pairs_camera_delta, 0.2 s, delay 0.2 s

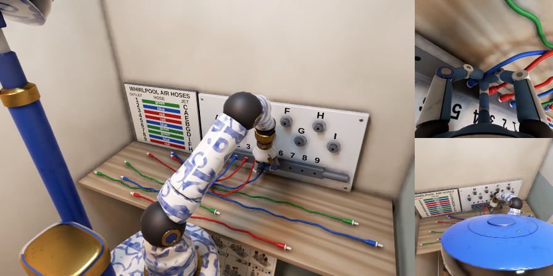R 235 133 1148, 12 72 68, -96 -10 27, 3, tips 0 -10 132, 2 9 130, -8 5 132. Base. Camera 1655, -7 -86 -50

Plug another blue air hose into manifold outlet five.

position x=+2 y=-3 z=+5 rotation rx=+0.1 ry=-0.1 rz=-0.1 grip=+23 thumb thumb_x=+0 thumb_y=-13 thumb_z=+2 index index_x=+16 index_y=+3 index_z=+3 middle middle_x=-11 middle_y=+6 middle_z=+1 | base forward=+0 left=+0 turn_left=+0.0
